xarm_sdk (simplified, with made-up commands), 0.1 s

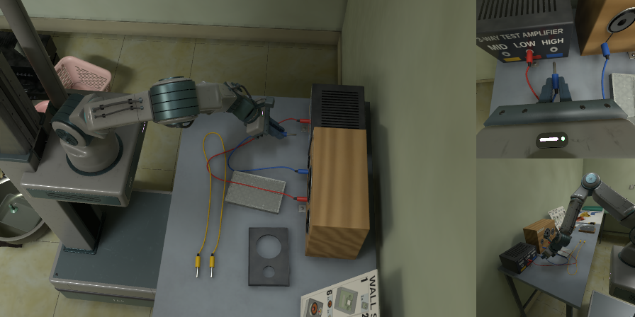R 588 147 862, 67 2 -74, 3 -100 0, 12. Camera 602 -754 2252, -8 50 -86, 99 11 -3
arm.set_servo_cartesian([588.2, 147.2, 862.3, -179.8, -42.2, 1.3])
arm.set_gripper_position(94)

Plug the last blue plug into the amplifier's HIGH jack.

arm.set_servo_cartesian([598.0, 146.2, 854.0, -179.8, -42.2, 0.9])
arm.set_gripper_position(0)
